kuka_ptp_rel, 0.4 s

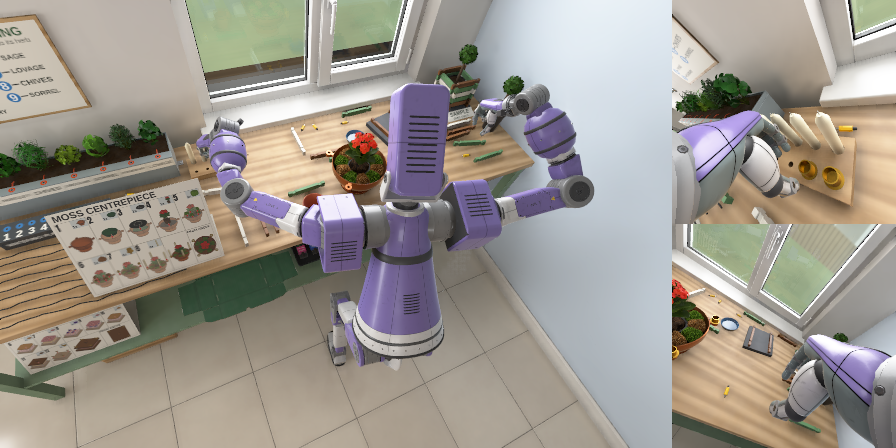R joints 41 100 24 112 102 -83 18, 423 -371 1156, 1 0 -100, 99 14 1, 22, tips 15 21 124, 15 73 125, 6 43 74, -10 40 66. L joints 99 60 -61 61 44 -75 61, 600 568 900, -1 -1 -100, -51 -86 1, 41, tips 15 -19 125, 24 -74 126, 6 -75 125, -10 -40 66. Torso joints 375. Base. Camera -399 343 1947, 51 -16 -84, -16 -98 9

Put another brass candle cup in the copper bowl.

R: PTP_REL {A1 -0.07, A2 0.06, A3 0.00, A4 -0.03, A5 0.02, A6 0.07, A7 -0.01}
R: GRIP(21.8)
L: PTP_REL {A1 0.10, A2 -0.52, A3 -0.01, A4 -1.17, A5 -0.10, A6 0.52, A7 -0.46}
L: GRIP(41.1)
